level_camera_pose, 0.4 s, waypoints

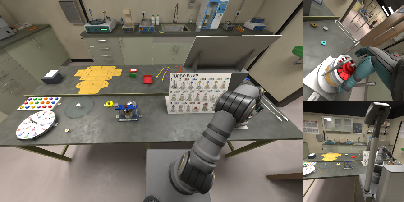R 627 546 376, 5 100 0, 100 -5 2, 81, tips 12 -18 99, 18 96 100, 4 96 102. Base. Head 0 50. Camera 688, 0 77 64, 100 0 0
R657636344505600500600495502081t500500500i500500500m500500500 B500500500 E500500

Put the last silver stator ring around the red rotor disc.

R655615345505600501600495508081i500501500m500499500
